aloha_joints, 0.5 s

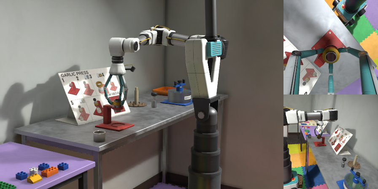R joints 102 13 -96 115 96 -83 -4, 448 109 132, 0 0 -100, -27 96 0, 51, tips 0 -31 199, 28 17 199, -28 16 199. Torso joints 322. Base. Camera -744 1829 551, 51 -84 -18, -85 -52 1
[1.776, 0.223, -1.671, 2.003, 1.668, -1.450, -0.078, 0.29, 0.000, -0.031, 0.199, 0.028, 0.017, 0.199, -0.028, 0.016, 0.199, 0.322, 0.000, 0.000, 0.000]

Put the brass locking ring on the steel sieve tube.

[1.817, 0.215, -1.708, 2.005, 1.693, -1.409, 1.071, 0.21, 0.000, -0.020, 0.196, 0.012, 0.007, 0.195, -0.011, 0.007, 0.195, 0.322, 0.000, 0.000, 0.000]
